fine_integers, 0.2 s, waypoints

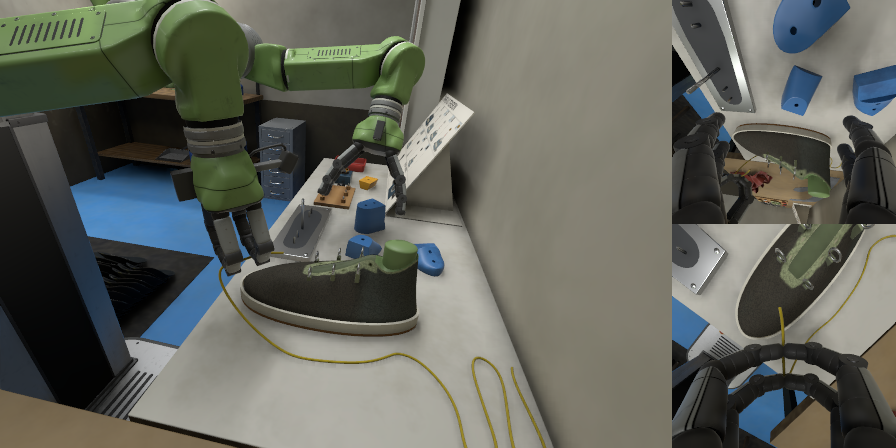R 467 -86 101, 10 1 -99, 69 -72 6, 0, tips 18 -7 131, 18 6 131, -18 6 131, -18 -7 131. L 596 146 116, -11 -43 -90, 99 -3 -11, 126, tips 18 74 147, 18 -74 147, -18 -74 147, -18 74 147. Base. Camera 639 -397 349, -14 87 -47, 98 20 7
46674,-8630,10056,28847,11641,1533,0,1838,-651,13118,1842,612,13128,-1842,621,13132,-1842,-671,13143,59587,14568,11588,20199,20173,-5730,12610,1842,7400,14657,1842,-7406,14654,-1842,-7406,14655,-1842,7407,14654,0,0,0

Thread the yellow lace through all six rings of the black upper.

46635,-7088,9805,30151,7605,2575,0,1842,45,12669,1842,-566,12408,-1842,-654,12336,-1842,625,12332,59603,14538,11585,20198,20177,-5727,12610,1842,7400,14657,1842,-7408,14654,-1842,-7408,14654,-1842,7408,14653,-1,2,-1
